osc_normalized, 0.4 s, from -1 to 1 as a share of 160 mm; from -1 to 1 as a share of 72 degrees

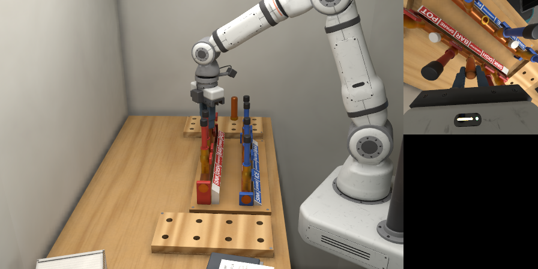R 507 138 186, 0 0 -100, -95 30 0, 24. Base. Camera -246 1136 749, 55 -71 -43, -80 -61 -2

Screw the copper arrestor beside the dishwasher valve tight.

[0.000, 0.001, 0.013, 0.000, 0.000, 0.000, 0.36, 0.000, 0.000, 0.000]
